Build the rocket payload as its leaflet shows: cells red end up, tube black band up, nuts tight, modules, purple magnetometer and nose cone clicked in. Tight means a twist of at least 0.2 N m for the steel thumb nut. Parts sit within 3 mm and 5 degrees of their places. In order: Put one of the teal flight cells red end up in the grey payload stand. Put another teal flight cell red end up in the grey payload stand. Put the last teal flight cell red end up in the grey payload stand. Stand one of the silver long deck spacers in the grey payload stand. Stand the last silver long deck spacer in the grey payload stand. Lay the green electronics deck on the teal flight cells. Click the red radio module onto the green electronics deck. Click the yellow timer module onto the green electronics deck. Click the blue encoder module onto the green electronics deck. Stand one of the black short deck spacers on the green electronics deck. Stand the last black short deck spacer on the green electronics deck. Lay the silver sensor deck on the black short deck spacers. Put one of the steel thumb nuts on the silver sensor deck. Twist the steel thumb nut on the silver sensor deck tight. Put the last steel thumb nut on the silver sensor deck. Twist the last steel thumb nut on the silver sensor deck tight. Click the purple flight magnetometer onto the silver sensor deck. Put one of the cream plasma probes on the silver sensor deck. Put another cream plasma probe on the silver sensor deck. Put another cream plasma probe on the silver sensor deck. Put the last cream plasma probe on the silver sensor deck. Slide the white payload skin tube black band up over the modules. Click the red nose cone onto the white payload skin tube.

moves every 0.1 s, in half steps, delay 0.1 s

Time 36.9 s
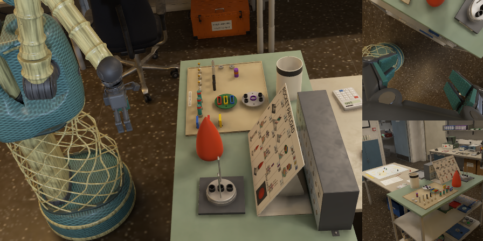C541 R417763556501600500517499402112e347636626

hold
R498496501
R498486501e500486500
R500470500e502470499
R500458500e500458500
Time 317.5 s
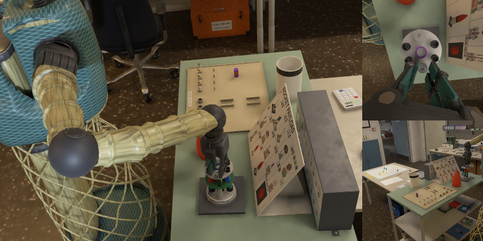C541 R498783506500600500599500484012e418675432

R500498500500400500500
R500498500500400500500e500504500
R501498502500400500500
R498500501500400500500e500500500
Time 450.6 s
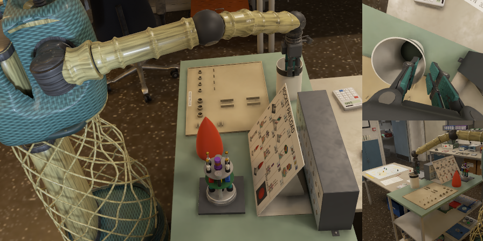C541 R584791646500600500505500400013e499687574

hold
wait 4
R498486501
R498466501e500482490
R500432500e499462486
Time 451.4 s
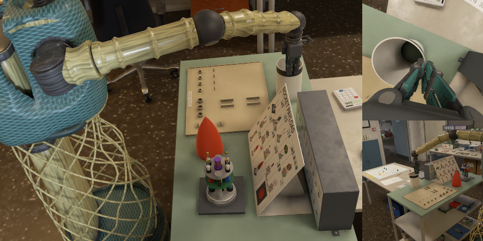C541 R584790646500600500505500400007e499685573

R500406500e495444484
R500390500e492436483
R499386498e490436485
R498386494500500500500e488434482
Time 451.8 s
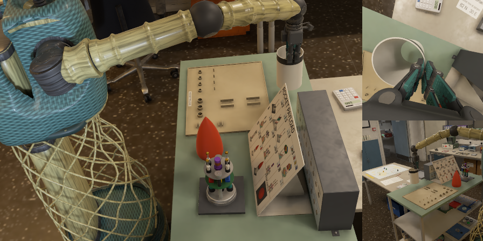C541 R584770646500600500505500400007e498673570

R497386490e487434480
R494388482e486436473
R490390475e485436466
R487394464e482434455
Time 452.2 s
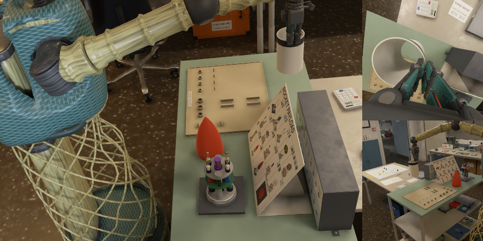C541 R583746643500600499505499400007e494658564

R484396454
R480404442
R475410433
R472420423e474444419
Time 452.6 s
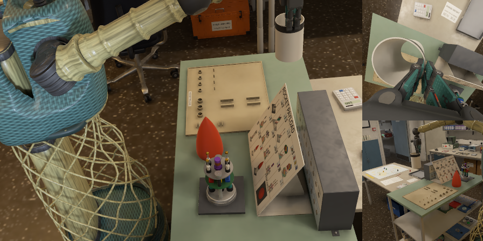C541 R578723631501600500505499400007e489643552

R468430418
R465440410
R462448407
R457456404e462464400
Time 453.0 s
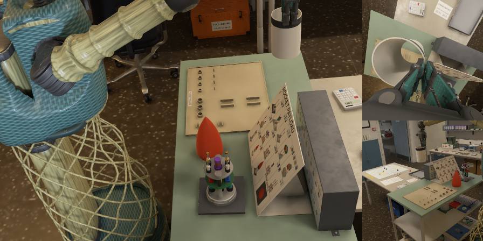C541 R572711614501600500505499400007e482632533

R453466402e459472397
R453474399e455476398
R451480399e452480400
R447486401e450486402
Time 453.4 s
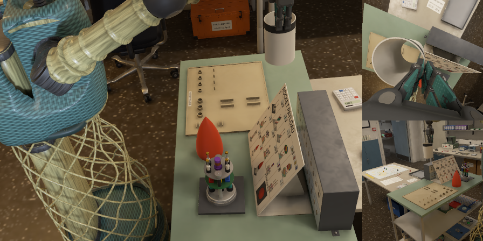C541 R562704593501600500505499400007e472626511

R446492403e449492403
R444496404e447498404
R443502402501500502500
R441506403
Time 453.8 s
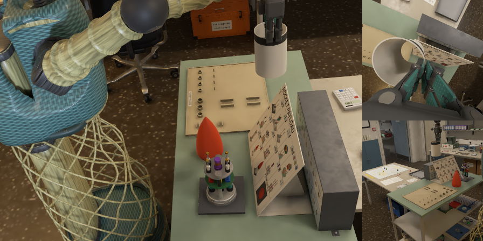C541 R551703572501600499505499400007e460625491

R438508406e441514406
R438512409e441522406
R438518409e438526409
R436522410e435532411
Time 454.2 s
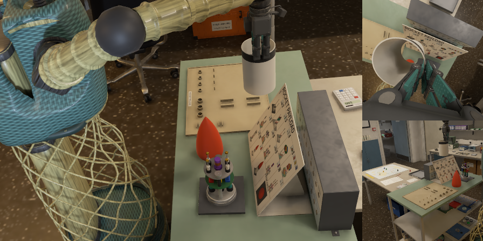C541 R538705552501600500506500400007e447629471

R433524413e433540413
R432526414e430546415
R431528417e429554416
R430532418e428564419
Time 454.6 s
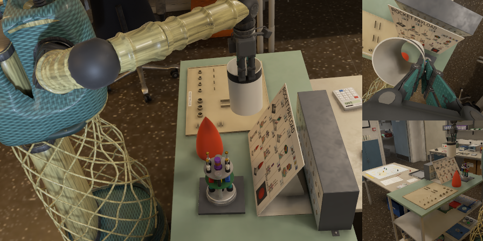C541 R524711533501600500505500400007e431638452

R431536419e427574420
R431540422e428588422
R430544425e428604425
R435548431
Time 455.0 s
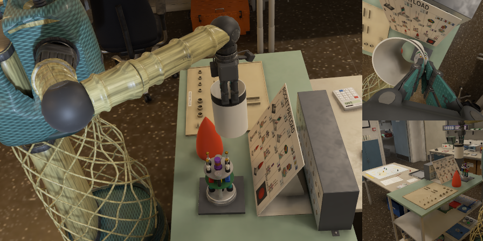C541 R509719515501600500505500400007e415657435

R440552440
R456554461501502502500e461624460
R474556480501506502500e481606476
R491564492500510503500e496576488
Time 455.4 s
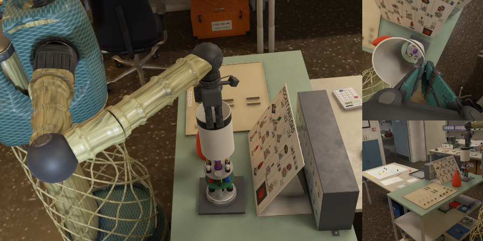C541 R498730504501600500504500400007e406682426

R497566500501512502500e497554492
R497552502501510502500
R495532504502506499500
R498516504502504499500
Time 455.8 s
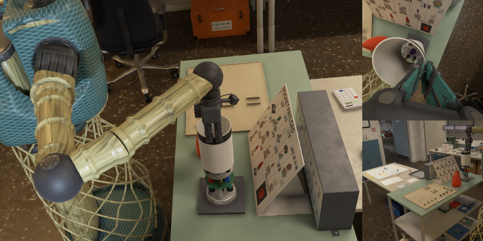C541 R498743503500600500496500400007e406689425

R498508501
R500502500
hold
hold
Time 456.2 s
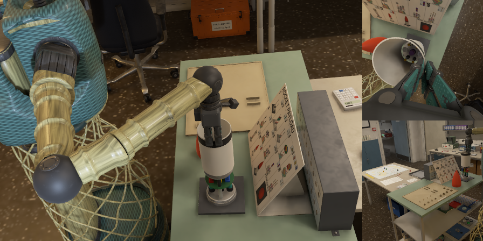C541 R498745503500600500495500400007e406690425

hold
hold
R500498503
hold
hold
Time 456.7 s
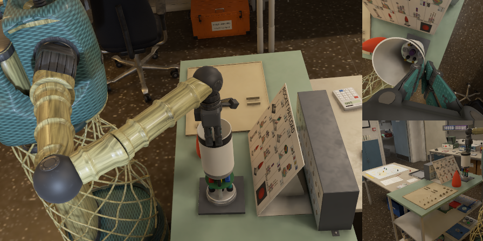C541 R498745503500600500495500400007e406690425

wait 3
R498500501
R497502500
R497504500
R498506501
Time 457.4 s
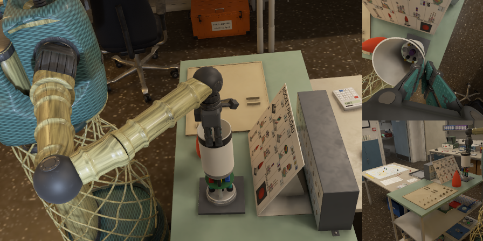C541 R498746503500600500495500400007e405691425

R500506503
R500506503
R500506503
R498506501
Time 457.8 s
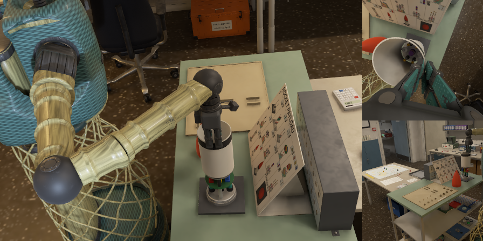C541 R498748503500600500495500400007e405691425

R498502501
hold
hold
hold
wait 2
